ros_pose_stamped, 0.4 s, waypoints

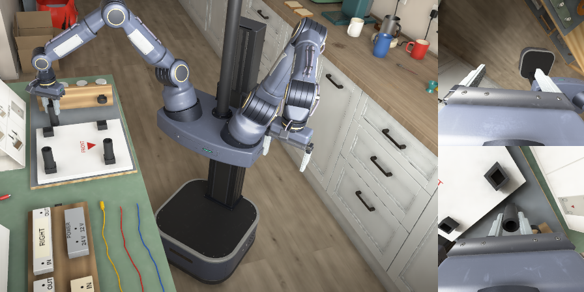R 425 -512 924, -1 0 -100, 30 -95 0, 31. L 356 416 1114, 0 0 -100, 0 -100 0, 110. Base. Camera 1268 657 1879, -69 -35 -63, -51 85 9
right_pose: {position: {x: 0.4246, y: -0.5123, z: 0.9239}, orientation: {x: -0.988, y: -0.152, z: 0.003, w: 0.001}}
right_gripper: {position: 0.0314}
left_pose: {position: {x: 0.3557, y: 0.4157, z: 1.1145}, orientation: {x: 1.000, y: 0.000, z: -0.001, w: 0.000}}
left_gripper: {position: 0.1100}
base: {forward: 0.0000, left: 0.0000, turn_left: 0.000}

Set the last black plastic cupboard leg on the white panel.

right_pose: {position: {x: 0.4388, y: -0.5036, z: 0.9609}, orientation: {x: -1.000, y: 0.000, z: 0.003, w: -0.003}}
right_gripper: {position: 0.0208}
left_pose: {position: {x: 0.3557, y: 0.4153, z: 1.1146}, orientation: {x: 1.000, y: 0.000, z: 0.000, w: 0.000}}
